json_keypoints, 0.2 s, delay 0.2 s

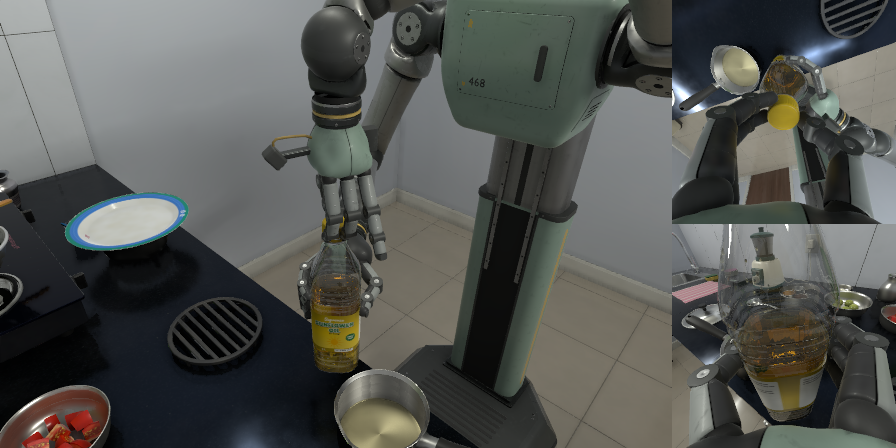R 586 -2 164, 80 56 -20, 58 -82 1, 68, tips 0 -44 144, 23 41 146, 0 42 146, -23 42 147. L 581 1 313, -3 -2 -100, -40 -92 4, 27, tips 0 22 144, 23 -16 146, 0 -23 145, -23 -87 141. Camera 954 376 625, -60 -61 -51, -71 70 -1
{"right": {"points": [490.0, -69.1, 188.7, 560.8, 34.4, 163.9, 611.6, -37.7, 164.8], "thumb": [0.0, -44.3, 144.4], "index": [23.0, 40.9, 146.0], "middle": [0.0, 41.5, 145.9], "ring": [-23.0, 41.8, 146.8]}, "left": {"points": [585.0, 4.1, 433.3, 571.8, -20.7, 314.3, 590.6, 22.9, 312.6], "thumb": [0.0, 22.3, 144.0], "index": [23.0, -16.0, 145.5], "middle": [0.0, -22.8, 145.4], "ring": [-23.0, -87.2, 141.2]}}

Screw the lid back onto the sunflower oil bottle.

{"right": {"points": [490.5, -71.1, 190.4, 563.2, 28.2, 166.1, 606.8, -30.9, 166.1], "thumb": [0.0, -0.3, 130.5], "index": [23.0, 17.0, 141.9], "middle": [0.0, 18.2, 142.4], "ring": [-23.0, 17.9, 142.9]}, "left": {"points": [584.8, 4.2, 433.6, 574.2, -13.8, 314.3, 587.8, 16.0, 313.1], "thumb": [0.0, 3.3, 137.0], "index": [23.0, -3.0, 140.5], "middle": [0.0, -4.8, 139.4], "ring": [-23.0, -88.3, 140.8]}}
